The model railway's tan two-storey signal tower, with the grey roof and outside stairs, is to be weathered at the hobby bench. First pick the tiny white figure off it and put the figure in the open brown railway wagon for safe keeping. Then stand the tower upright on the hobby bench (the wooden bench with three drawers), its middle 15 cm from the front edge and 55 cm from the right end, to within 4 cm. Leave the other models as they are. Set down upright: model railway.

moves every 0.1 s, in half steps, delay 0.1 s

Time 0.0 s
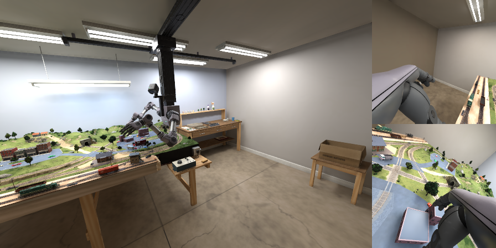C511 R289592688500600500413500451096t515488623i526605624m505606625r484606622l460602603e351513766 L370559500426565484505530595096t515512623i526395624m505394625r484394622l460398603e458600545

hold
Rm500498500
Rm500481499r501490501l500498501
Rm500456485r504458494l505476507
Rm500445462r505437467l511447495
Ri500499500m500458456r504449447l512439467
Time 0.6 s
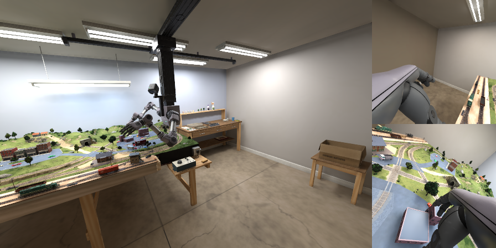C511 R289592688500600500413500451080t515488623i526605624m505562610r488563614l466575610e351513766 L370559500426565484505530595096t515512623i526395624m505394625r484394622l460398603e458600545

Rm500482469r501477457l507461453
Rr500496479l502489465
Ri500501500m500499494r500499493l499502485
Ri500499501m500500495r500500495l500501494
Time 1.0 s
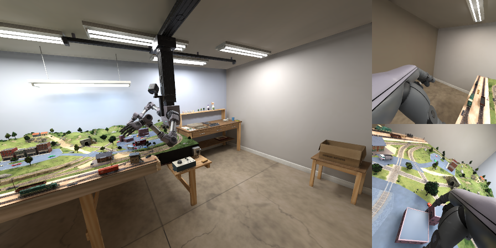C511 R288592688500600500413500451071t515488623i526605624m505544578r489539570l473537563e351513766 L370559500426565484505530595096t515512623i526395624m505394625r484394622l460398603e458600545

R500494500t500503501i499492501
R500482500t500507501i499488501
R500476500t500510501i499488500
R500478500t500511500i499489495
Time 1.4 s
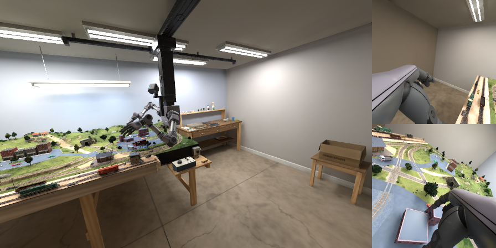C511 R288589688500600500413500451059t515495624i525593626m505544574r489540567l473537560e352511767 L370559500426565484505530595096t515512623i526395624m505394625r484394622l460398603e458600545

R500486500t500510498i499490491
R500494500t500511493i499490487
Rt500511489i499491489
Rt500510486i499491493
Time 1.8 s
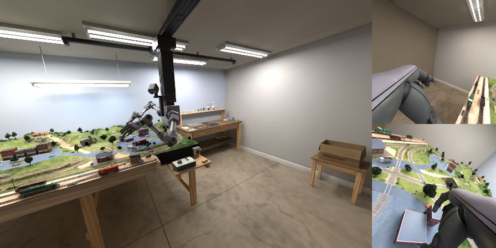C511 R288587688500600500413500451034t515511616i524577611m505544574r489540567l473537560e352510767 L370559500426565484505530595096t515512623i526395624m505394625r484394622l460398603e458600545

Rt500510490i499490497
R500498500t500510495i499490499 L500498500
R500490500t500511499i499490500e500490500 L500490500e500490500
R500476500t500510500i499490500e500476500 L500476500e500476500
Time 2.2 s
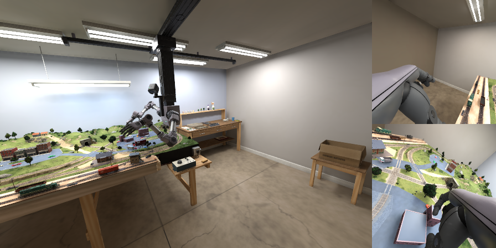C511 R289585688500600500413500451016t515523609i522565610m505544574r489540567l473537560e352509767 L370558500426565484505530595096t515512623i526395624m505394625r484394622l460398603e457599545

R500460500t500509500i499495500e500462500 L500460500e498462499
R500450500t500507500i499495500e503454500 L500452500e494456498
R500450500t500505500e503454500 L500450500e494456498
R500458500i500499500e500458500 L500456500e496460499
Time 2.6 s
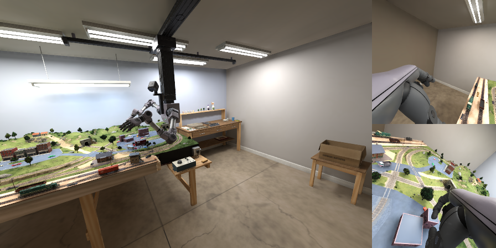C511 R288576688500600500413500451004t515532609i522559610m505544574r489540567l473537560e353500767 L370549500426565484505530595096t515512623i526395624m505394625r484394622l460398603e456590545

R500462500t501501498i500493497m500500499r500500498l500501499e500462500 L500462500e500462500
R500462500t501509495i499487493m500500497r500500497l500500498e500462500 L500462500e500462500
R500466500t500501500i500500501m500499500r500501500l500501500e500464500 L500464500e502464501
R500464500t499500501i500503502m500500501r500500501l500500501e500462500 L500462500e502462501
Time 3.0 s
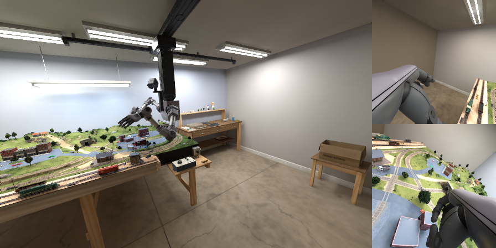C511 R288567688500600500413500451000t516537606i521550606m505544572r489540564l473538558e353492766 L370540500426565484505530595096t515512623i526395624m505394625r484394622l460398603e456582544

R500470500t499498502i500508503e497466500 L500470500e506464502
R500482500i500503501e496478502 L500484500e509474505
hold
hold
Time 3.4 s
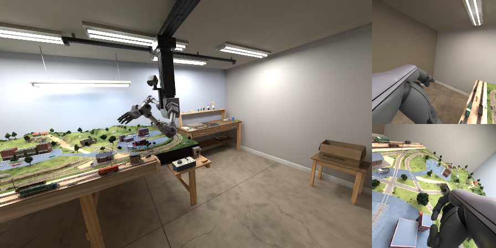C511 R288563688500600500413500451000t515535608i522557610m505544574r489540566l473538560e352487767 L370536500426565484505530595096t515512623i526395624m505394625r484394622l460398603e458576545

L500498500
hold
hold
L500500500 B500502500
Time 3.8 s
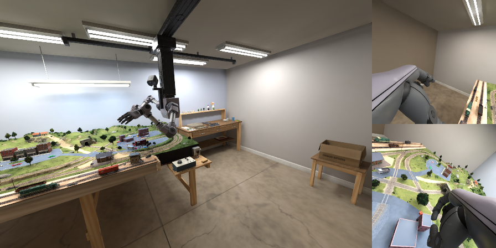C511 R288563688500600500413500451000t515535608i522557610m505544574r489540566l473538560e352487767 L370536500426565484505530595096t515512623i526395624m505394625r484394622l460398603e458576545

B498507501
B497513503
B495520504
B494527505
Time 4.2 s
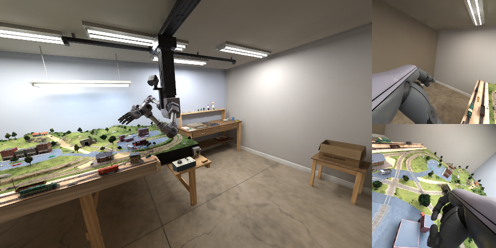C511 R292563683500600500413500451000t515535608i522557610m505544574r489540566l473538560e355487762 L374536495426565483505530595096t515512623i526395624m505394625r484394622l460398603e462576541

B492533506
B491538507
B490543507
B488549509
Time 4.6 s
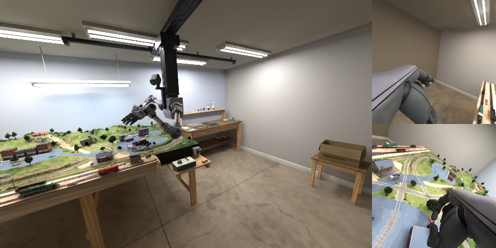C511 R305563665500600500414500449000t515535608i522557610m505544574r489540566l473538560e365487748 L392536479427565481502530595096t515512623i526395624m505394625r484394622l460398603e476576529

B487554510
B486558510
B486560511
B485563512
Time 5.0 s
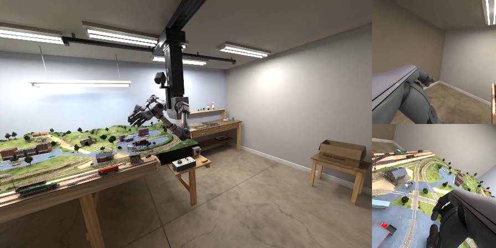C511 R320563645500600500416500446000t515535608i522557610m505544574r489540566l473538560e379486726 L413536461427565479500530595096t515512623i526395624m505394625r484394622l460398603e498576511

B484566512
B484567512
B483568512
B483571513
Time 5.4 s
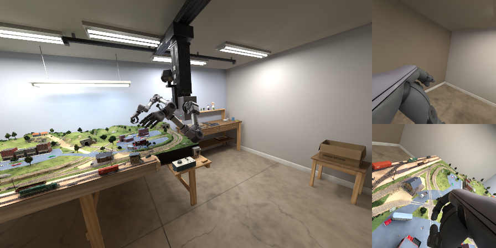C511 R342563618500600500418500443000t515535608i522557610m505544574r489540566l473538560e398486701 L441536438428565477496530595096t515512623i526395624m505394625r484394622l460398603e524576491

B483569513
B483570513
B484568512
B484566511
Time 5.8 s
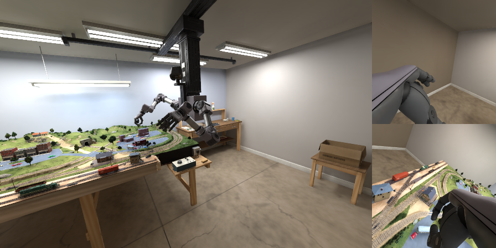C511 R366563591500600500420500440000t515535608i522557610m505544574r489540566l473538560e418486677 L472536415429565474492530595096t515512623i526395624m505394625r484394622l460398603e553576471

B485562511
B486559511
B487556510
B487552509
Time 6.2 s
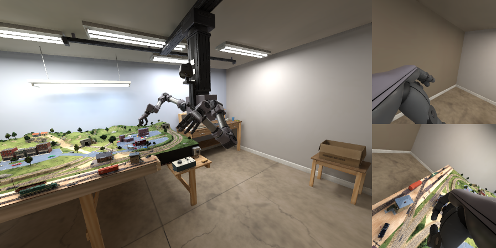C511 R386563568500600500422500437000t515535608i522557610m505544574r489540566l473538560e436486656 L498536396430565472489530595096t515512623i526395624m505394625r484394622l460398603e577576455

B489547509
B490541508
B492535506
B493529505
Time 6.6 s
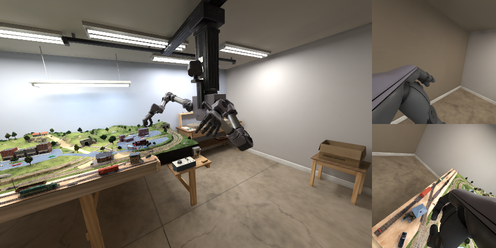C511 R402563553500600500423500436000t515535608i522557610m505544574r489540566l473538560e449486642 L518536383431565470487530595096t515512623i526395624m505394625r484394622l460398603e595576445

B494525505
B496519504
B498512502
hold
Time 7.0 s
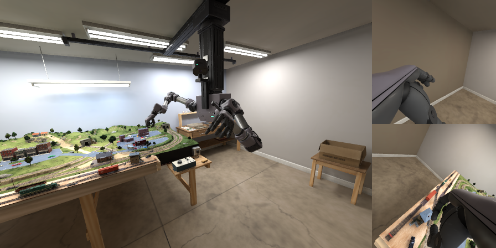C511 R409563546500600500424500435000t515535608i522557610m505544574r489540566l473538560e455487635 L527536377431565469486530594096t515512623i526395624m505394625r484394622l460398603e603576440

hold
hold
hold
hold
hold
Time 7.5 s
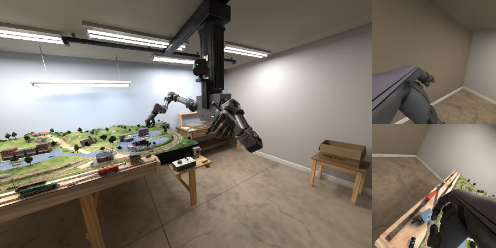C511 R409563546500600500424500435000t515535608i522557610m505544574r489540566l473538560e455487635 L526536377431565469486530594096t515512623i526395624m505394625r484394622l460398603e603576440

R496498502
R491496505499504504500
R482492509498506506500
R476488514496508507500
R469486519495510512500
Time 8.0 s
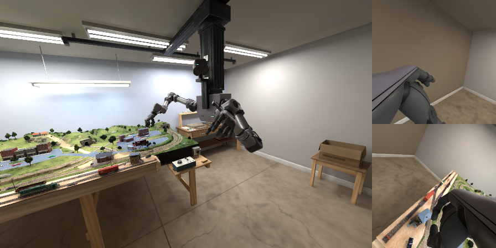C511 R406562547497600499422497437000t515535608i522557610m505544574r489540566l473538560e456490638 L527536377431565469486530594096t515512623i526395624m505394625r484394622l460398603e603576440

R463484524494514513500
R457482527494518513500
R452482533493522515500
R450484539492524516500
